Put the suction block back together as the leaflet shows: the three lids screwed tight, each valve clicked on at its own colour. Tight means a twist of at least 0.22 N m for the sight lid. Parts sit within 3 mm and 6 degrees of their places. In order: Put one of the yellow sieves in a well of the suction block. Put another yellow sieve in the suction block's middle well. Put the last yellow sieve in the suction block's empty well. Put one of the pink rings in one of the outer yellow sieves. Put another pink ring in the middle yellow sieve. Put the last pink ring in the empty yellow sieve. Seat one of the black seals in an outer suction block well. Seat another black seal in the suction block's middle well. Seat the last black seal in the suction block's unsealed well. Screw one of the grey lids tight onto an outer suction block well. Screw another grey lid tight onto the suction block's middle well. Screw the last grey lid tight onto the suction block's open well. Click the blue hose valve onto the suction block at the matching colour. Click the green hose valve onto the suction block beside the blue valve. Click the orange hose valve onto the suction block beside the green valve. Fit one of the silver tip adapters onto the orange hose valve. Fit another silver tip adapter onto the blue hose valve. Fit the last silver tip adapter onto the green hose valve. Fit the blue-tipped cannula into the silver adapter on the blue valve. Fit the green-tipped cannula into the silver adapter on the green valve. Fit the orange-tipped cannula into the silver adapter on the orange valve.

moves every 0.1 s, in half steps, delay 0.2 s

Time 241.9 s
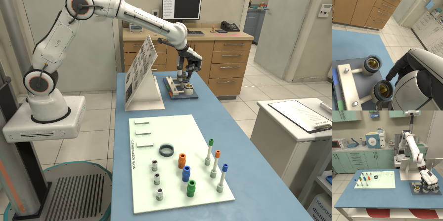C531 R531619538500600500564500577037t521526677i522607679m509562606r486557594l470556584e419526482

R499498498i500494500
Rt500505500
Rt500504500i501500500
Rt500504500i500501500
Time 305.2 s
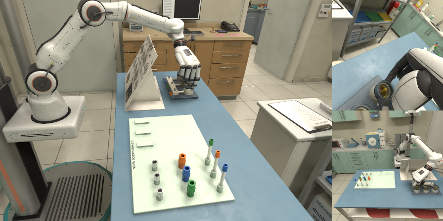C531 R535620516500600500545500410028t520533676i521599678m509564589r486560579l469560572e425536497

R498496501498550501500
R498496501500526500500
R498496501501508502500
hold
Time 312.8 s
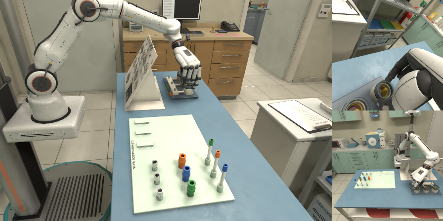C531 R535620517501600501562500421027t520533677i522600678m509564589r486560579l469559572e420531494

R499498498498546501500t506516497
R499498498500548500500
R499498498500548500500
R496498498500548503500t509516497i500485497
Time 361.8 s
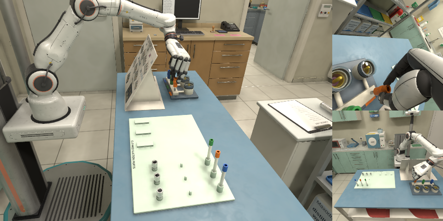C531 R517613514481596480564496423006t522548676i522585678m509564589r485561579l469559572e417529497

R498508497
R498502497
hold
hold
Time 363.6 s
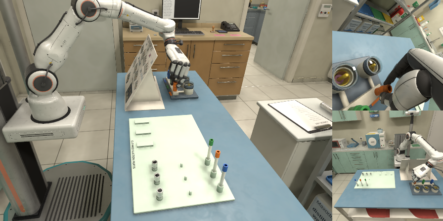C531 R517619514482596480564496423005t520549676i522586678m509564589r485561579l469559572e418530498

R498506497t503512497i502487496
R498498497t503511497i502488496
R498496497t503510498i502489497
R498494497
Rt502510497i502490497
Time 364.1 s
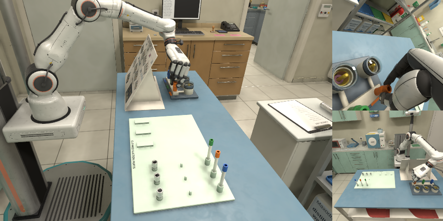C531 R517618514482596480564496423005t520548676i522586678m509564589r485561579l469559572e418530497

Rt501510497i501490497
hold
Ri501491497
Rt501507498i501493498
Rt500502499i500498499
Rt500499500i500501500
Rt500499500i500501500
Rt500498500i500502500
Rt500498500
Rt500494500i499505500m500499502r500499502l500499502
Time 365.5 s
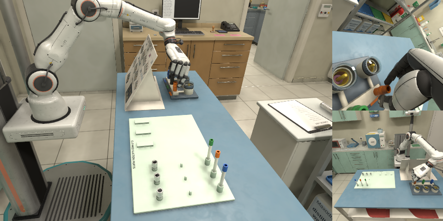C531 R517618514482596480564496423016t520541676i522593678m509563591r486560581l468558574e418530497

R499492498m500498505r500497505
R498484497m500499505l501499505
R498474497r500500503
R499470498m499501502r500501502
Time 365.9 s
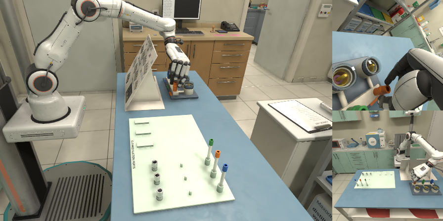C531 R517617514482596480564496423016t521540676i522594678m509559600r486555590l469556582e418530497

R499472498m499501502r500501502
R498480497r500501502
Rm500501502r500501502
R499496498m500501502
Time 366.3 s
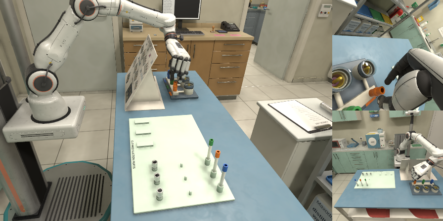C531 R517612514482596480564496423017t521539676i522594678m509560603r486556592l470555584e417529497

hold
Rm500501501
R498496497t500502500i500497500
R497488490m500501500r500500499
R496478478500498500500t501506499i501493499m500501497r500501497l500501498
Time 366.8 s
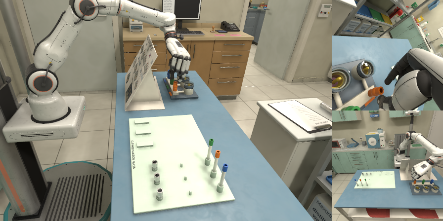C531 R517611514482596480564496423017t521539676i522594678m509561605r486557594l470555584e416529497

R494462460t500500501i500499500m500500501r500501500l500501500
R490448445500498500500t500503499i500496499m500500499r500500499l501500500
R487440428500498500500t499498500i499502500m500500502r500500502l501500502
R487444413500496500500t500499500
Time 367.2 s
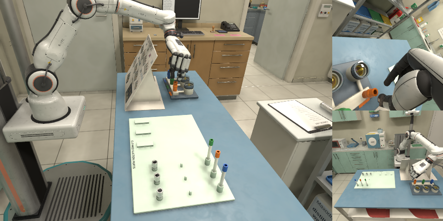C531 R516607510482596480564496424011t522543676i522589678m509562603r486557592l469556583e414527494

R485454405
R483464401499498498500
R484476398497496500500
R482486397
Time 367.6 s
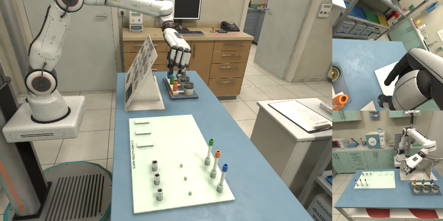C531 R513595492483596480566496425014t521542676i522591678m509562605r486557594l470556585e405519484

R482494397498498501500
R483496394499498498500
R483498394499496498500
R483498394
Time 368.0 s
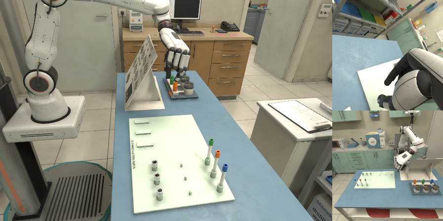C531 R510592470483596479568496427014t521541676i522591678m509562605r486557594l470556585e397515476

R482498397499498498500
R483500394499498498500
R483504394498496497500
R484512396
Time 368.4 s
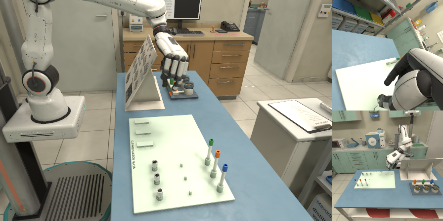C531 R506592448484596479570496428014t521541676i522591678m509562605r486557594l470556585e389512470

R482518397497498500500
R484524398497496500500
R485530405
R484538403498498497500
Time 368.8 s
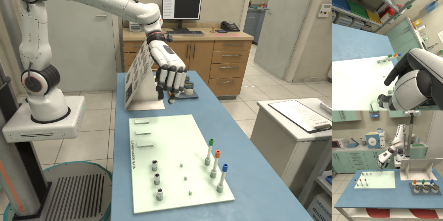C531 R503595425484596479571496430014t521541676i522591678m509562605r486557594l470556585e385511467

R485546407499496498500
R485552407
R486554412498498497500
R486554416498498497500
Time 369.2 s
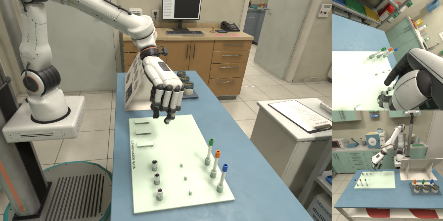C531 R499603404485596478573496432014t521541676i522591678m509562605r486557594l470556585e386512463

R487554423498496497500
R488546432
R491534450
R496520471
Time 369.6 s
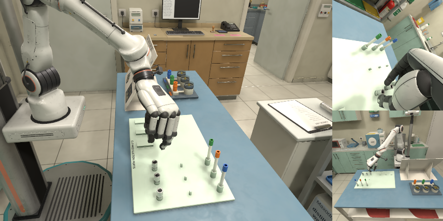C531 R496615386487597478575495434014t521541676i522591678m509562605r486557594l470556585e391513458

R499508488
hold
hold
hold
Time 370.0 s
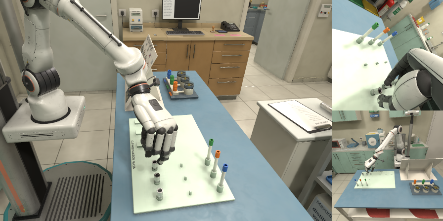C531 R495620378487597477575494434014t521541676i522591678m509562605r486557594l470556585e393514455

hold
hold
R500500503
hold
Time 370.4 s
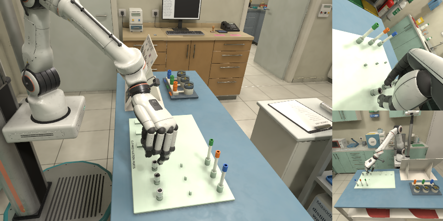C531 R495620378488596477575494434014t521541676i522591678m509562605r486557594l470556585e393514455

hold
hold
R498504501
R498512501500498500500
R498522501
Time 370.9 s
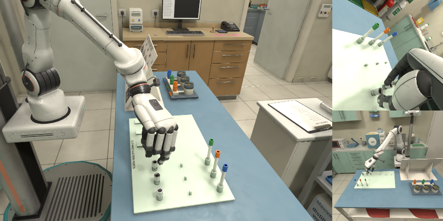C531 R495620378488596477575494434014t521541676i522591678m509562605r486557594l470556585e394514455

R498524501
R498520501
R498512501
R498506501
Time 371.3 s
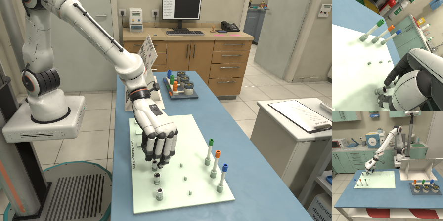C531 R496625378487596477575494435014t521541676i522591678m509562605r486557594l470556585e395515454

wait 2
Rt500503500i500499500
Rt500505500i500496500
hold
Rt500504500i500496500
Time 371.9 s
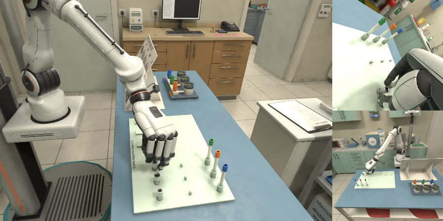C531 R496627378488596477575494435013t521542676i522591678m509562605r486557594l470556585e396515454

Rt500504500i501496500
Ri501496500
Rt499504500i500496500
Rt500501500i500499500
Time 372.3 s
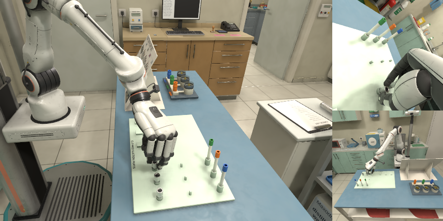C531 R496626378488596477575494435005t522548677i522586678m509562605r486557594l470556585e396515454

Rt500506498i500495498m500500498r500500498l500500498
Rt501510497i501490497m500499495r500500496l500500496
Rt501512496i501489496r500500496l501500496
Ri502489497m500500495r500500496l501501496
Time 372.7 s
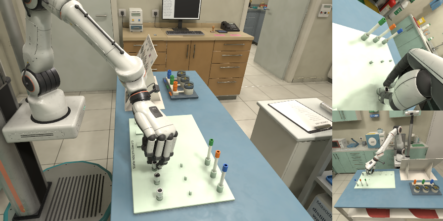C531 R496626378488596477575494435003t521549677i522585678m509562605r486557594l470556585e396515454

Rt501512497m500500495r500500496l501501496
R498490501i502489497r500500496
R498480501m500500496r499501496l500501497
R500468500m500500496r499501496l500501497
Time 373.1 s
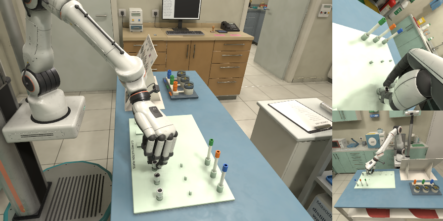C531 R496626378488596477575494435002t522550676i523584678m509562599r486557588l470557579e396515454

R500462500
R498466501m500500496r500501496l500501497
R497476500
R497488500m500501497l500501497
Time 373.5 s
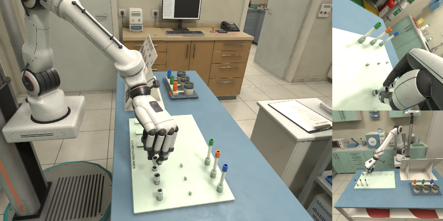C531 R496621378488596477575494435001t522550676i523584678m509562594r486558584l470558576e394514455

Rm500502498r500502498
R498498501
hold
R500498503
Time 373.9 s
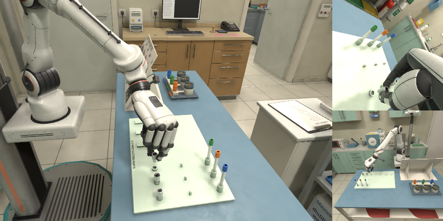C531 R495618378488596477575494435002t522550676i523584678m510564590r486560580l469559572e392514456

R502494513
R505490528
R509482553
R514476574
R517470592
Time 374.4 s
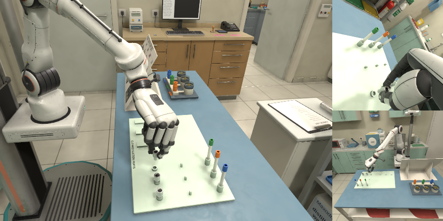C531 R496617381488596477575494435003t522550676i523584678m510564590r486560580l469559572e392514457

R520468599
R519468602
R520468604501500502500
R520468604
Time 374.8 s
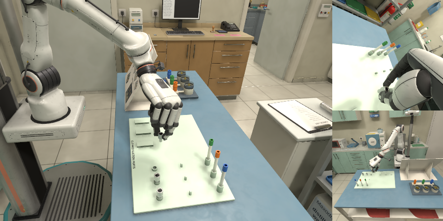C531 R500611399488596476575493435002t522550676i523584678m510564590r486560580l469559572e388512462

R520468604
R519468605
R519472605
R517476606
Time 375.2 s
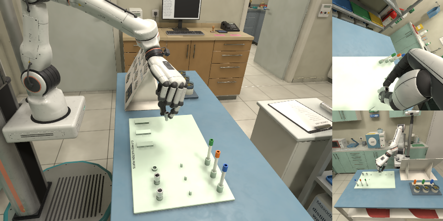C531 R505604421488596476575493435002t522550676i523584678m510564590r486560580l469559572e387512466

R516480607
R513484607
R511488611
R507494609
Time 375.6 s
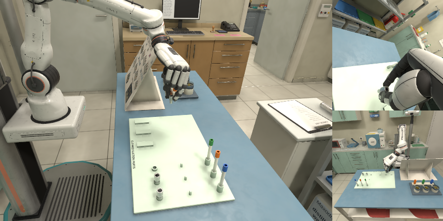C531 R509599444488596476575493435002t522550676i523584678m510564590r486560580l469559572e389512470

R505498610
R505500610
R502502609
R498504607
